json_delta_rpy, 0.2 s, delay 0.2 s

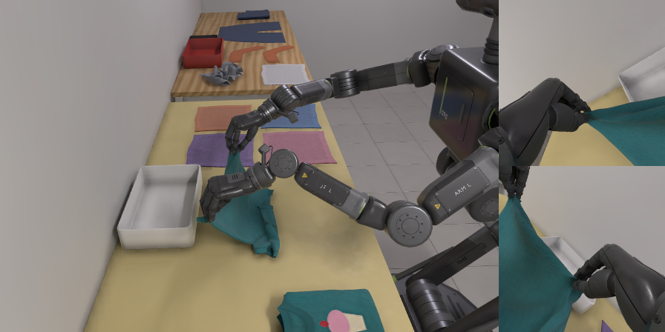R 672 -114 187, 42 19 -89, 81 36 46, 0, tips 15 38 126, 21 53 126, 6 53 127, -13 47 121, -28 49 109. L 732 190 187, 45 6 -89, -88 -12 -46, 0, tips 14 -42 125, 23 -54 127, 3 -48 125, -13 -47 122, -27 -49 109. Base. Camera 634 998 823, 0 -85 -53, -100 2 -3

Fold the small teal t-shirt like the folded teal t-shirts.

{"right": {"position": {"x": -0.3, "y": 0.0, "z": 0.2}}, "left": {"position": {"x": -0.3, "y": 0.0, "z": 0.3}}}
